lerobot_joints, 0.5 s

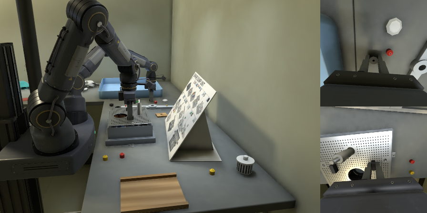R joints -16 30 25 115 -34 55 63, 343 -23 100, 1 1 -100, 0 -100 -1, 11. L joints 43 46 18 63 -34 65 -18, 508 530 17, 0 0 -100, 0 -100 0, 24. Torso joints 495. Base. Camera 309 -995 451, 16 94 -30, 99 -17 1
{"right_j1.pos": -16.4, "right_j2.pos": 29.8, "right_j3.pos": 24.7, "right_j4.pos": 115.1, "right_j5.pos": -33.9, "right_j6.pos": 55.5, "right_j7.pos": 63.1, "right_grip.pos": 10, "left_j1.pos": 42.9, "left_j2.pos": 45.7, "left_j3.pos": 18.2, "left_j4.pos": 63.1, "left_j5.pos": -33.5, "left_j6.pos": 65.2, "left_j7.pos": -18.5, "left_grip.pos": 22, "t1.pos": 495.1, "forward.pos": 0.0, "left.pos": 0.0, "turn_left.pos": 0.0}

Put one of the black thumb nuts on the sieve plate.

{"right_j1.pos": -15.7, "right_j2.pos": 28.7, "right_j3.pos": 24.2, "right_j4.pos": 118.0, "right_j5.pos": -35.2, "right_j6.pos": 51.2, "right_j7.pos": 63.8, "right_grip.pos": 0, "left_j1.pos": 42.8, "left_j2.pos": 45.7, "left_j3.pos": 18.2, "left_j4.pos": 63.1, "left_j5.pos": -33.5, "left_j6.pos": 65.2, "left_j7.pos": -18.4, "left_grip.pos": 0, "t1.pos": 495.1, "forward.pos": -0.1, "left.pos": -0.1, "turn_left.pos": 0.0}
